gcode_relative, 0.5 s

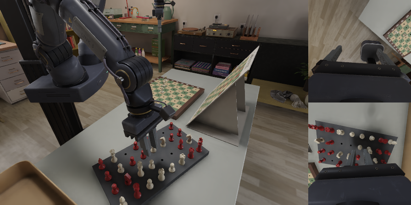R 468 -557 104, 14 -10 -99, -60 -80 0, 24. L 504 308 289, 0 0 -100, 0 -100 0, 110. Base. Camera 492 -877 468, -3 84 -55, 100 2 -2

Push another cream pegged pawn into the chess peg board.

T1 G91 G1 X-0.3 Y0.5 Z-4.0
